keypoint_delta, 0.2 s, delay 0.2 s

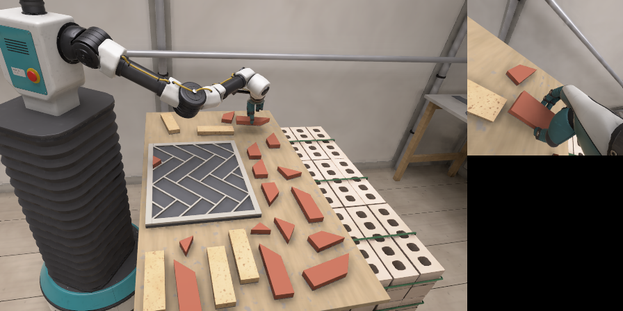R 135 650 1254, 7 100 -2, -3 2 100, 43, tips 15 17 124, 24 76 125, 7 76 125, -10 42 56, -22 42 51. Base. Camera 1616, 5 57 82, 100 -8 0

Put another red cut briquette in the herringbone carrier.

R486485517478499501508502468t503533490i498482496m499482495r500500500l500500500 B500500500
